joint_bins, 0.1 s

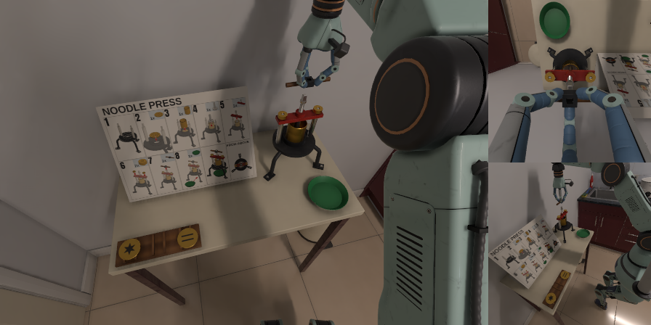R joints -5 30 48 -1 93 -70, 577 46 329, 0 0 -100, 27 96 0, 22, tips 0 -19 146, 17 10 146, -16 9 145. Torso joints 260. Base. Camera 49 210 653, 62 0 -78, 0 -100 0

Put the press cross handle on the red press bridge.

128 128 129 128 127 128 14 128 128 128 128 128 128 128 128 128 128 128 128 128
